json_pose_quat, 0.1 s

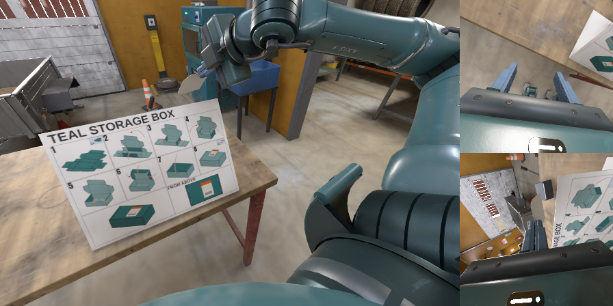R 487 -259 361, 86 9 -51, -50 -6 -86, 0. L 370 242 173, 41 3 -91, 8 -100 0, 70. Base. Head -36 40. Camera 98 -50 483, 62 -45 -64, -59 -81 0
{"right": {"position": [0.487, -0.259, 0.361], "rotation": [0.368, -0.646, 0.579, -0.334], "gripper": 0.000}, "left": {"position": [0.370, 0.242, 0.173], "rotation": [0.006, -0.977, -0.041, -0.209], "gripper": 0.070}, "base": [0.000, 0.000, 0.000], "head": [-0.629, 0.698]}

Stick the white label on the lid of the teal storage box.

{"right": {"position": [0.487, -0.259, 0.360]}, "base": [0.007, 0.033, -0.016]}
